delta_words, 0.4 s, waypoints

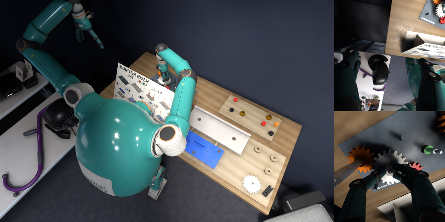R -48 972 885, 2 100 0, 42 -1 -91, 13, tips 0 -16 145, 12 14 146, -12 14 146. L -430 660 869, 0 100 -1, 88 -1 -48, 126, tips 0 75 145, 12 -74 147, -12 -74 147. Base. Camera 1876, -2 84 54, 100 3 0

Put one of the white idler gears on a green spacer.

R down 8 close 13t500514495i500488495m500489495 B500500500
